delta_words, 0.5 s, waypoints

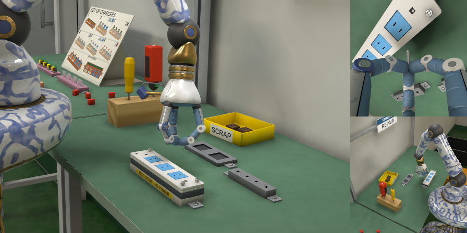R 16 398 1113, -3 96 -28, 68 22 70, 2, tips 0 -9 132, 8 4 132, -8 5 132. Base. Camera 467, 1 28 96, 100 -3 0

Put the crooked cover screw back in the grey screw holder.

R right 54 down 1 near 17 tipnear 14 cw 30 tipright 12 close 2t500504497i494498496m507496495
